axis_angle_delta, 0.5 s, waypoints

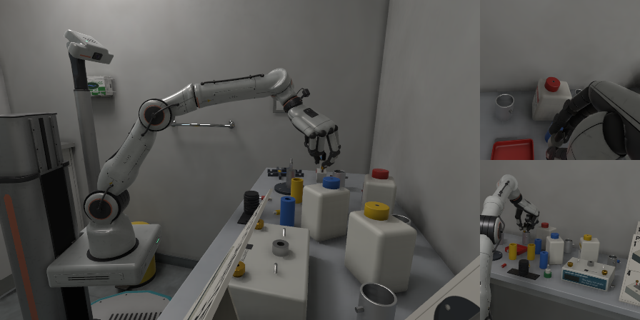R 796 -35 1028, 20 13 -97, 55 -84 0, 16, tips 22 48 176, 34 86 178, 8 84 178, -14 60 79, -31 59 72. Base. Camera 488 -845 1224, 4 97 -23, 100 -4 0

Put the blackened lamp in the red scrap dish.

position: 3.3 5.6 -7.6; rotation: 0.10 -0.09 0.99 6.6; gripper: 0.1; thumb: 0.2 1.0 -0.3; index: -0.2 -0.8 -0.2; middle: 0.0 -0.3 -0.1; ring: 0.0 0.0 0.0; little: 0.1 0.0 0.0
base: 0.0 0.0 0.0
